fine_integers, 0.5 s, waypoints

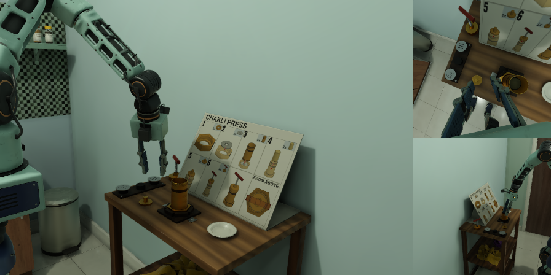R 480 33 134, 23 18 -96, 54 -84 -3, 46. Base. Camera -136 -780 501, 70 67 -25, 70 -72 4
47969,3340,13371,-28808,-8444,-4225,4555,0,0,0

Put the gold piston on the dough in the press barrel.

46856,6456,7376,-26814,-9329,-8166,4555,-3,-5,0
